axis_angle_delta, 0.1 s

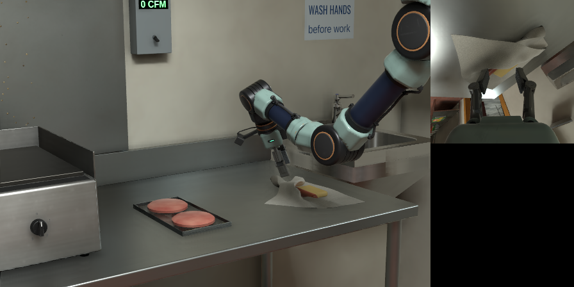R 539 -83 94, 3 -45 -89, 71 -62 34, 54. Base. Camera -846 1092 521, 81 -55 -20, -56 -83 -1

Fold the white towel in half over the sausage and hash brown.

position: -1.7 2.3 -0.9; rotation: -0.57 0.45 0.69 16.0
base: 0.0 0.0 0.0
